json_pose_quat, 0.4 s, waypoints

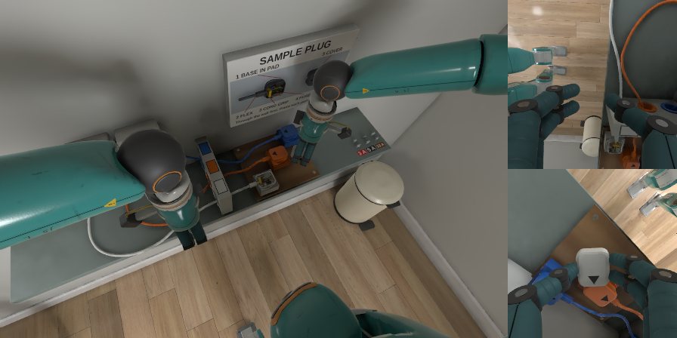R 493 -180 84, 0 2 -100, -77 63 2, 34, tips 0 -25 145, 12 27 146, -12 26 146. L 377 138 153, -1 0 -100, 100 5 -1, 30, tips 0 24 146, 12 -23 146, -12 -23 146. Base. Camera 212 94 633, 43 -21 -88, -35 -93 5
{"right": {"position": [0.493, -0.180, 0.084], "rotation": [0.005, -0.427, 0.904, 0.011], "gripper": 0.034, "thumb": [0.000, -0.025, 0.145], "index": [0.012, 0.027, 0.146], "middle": [-0.012, 0.026, 0.146]}, "left": {"position": [0.377, 0.138, 0.153], "rotation": [0.003, -0.688, -0.726, 0.006], "gripper": 0.030, "thumb": [0.000, 0.024, 0.146], "index": [0.012, -0.023, 0.146], "middle": [-0.012, -0.023, 0.146]}, "base": [0.000, 0.000, 0.000]}

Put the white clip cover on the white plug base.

{"right": {"position": [0.476, -0.114, 0.090], "rotation": [0.003, -0.612, 0.791, 0.010], "gripper": 0.019, "thumb": [0.000, -0.010, 0.140], "index": [0.012, 0.016, 0.143], "middle": [-0.012, 0.015, 0.143]}, "left": {"index": [0.012, -0.023, 0.147], "middle": [-0.012, -0.023, 0.147]}}
